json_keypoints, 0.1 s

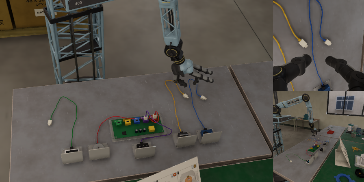R 604 395 126, 20 37 -91, 46 78 42, 30, tips 0 -28 176, 30 122 159, 0 26 178, -30 123 159. Camera 1680 -547 1569, -59 33 -74, 45 89 4
{"arm": {"points": [579.7, 350.5, 235.2, 592.3, 375.7, 115.9, 615.4, 414.6, 137.0], "thumb": [0.0, -27.6, 175.8], "index": [30.3, 122.3, 159.2], "middle": [0.0, 25.7, 178.0], "ring": [-30.3, 122.6, 158.9]}}

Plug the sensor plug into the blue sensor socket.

{"arm": {"points": [590.7, 375.5, 229.3, 608.1, 397.9, 110.1, 617.0, 442.7, 130.3], "thumb": [0.0, -28.3, 175.4], "index": [30.3, 125.2, 156.2], "ring": [-30.3, 125.0, 157.3]}}
